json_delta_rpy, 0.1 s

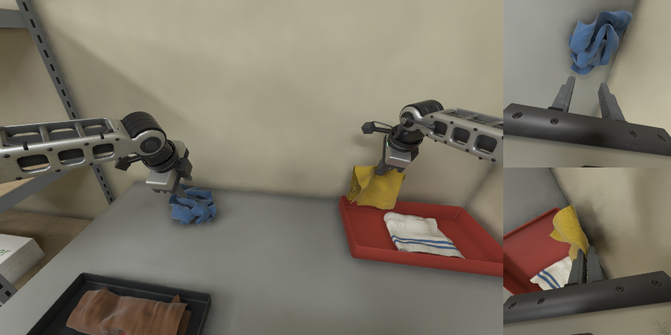R 629 -444 171, 39 -10 -92, 81 -45 39, 4. L 595 120 181, 45 -12 -88, 85 -22 47, 39. Base. Head -6 32. Camera 129 -9 513, 85 -8 -52, -10 -100 0

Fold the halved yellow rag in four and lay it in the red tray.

{"right": {"rotation": {"roll": 0.0, "pitch": -0.2, "yaw": -0.1}}}
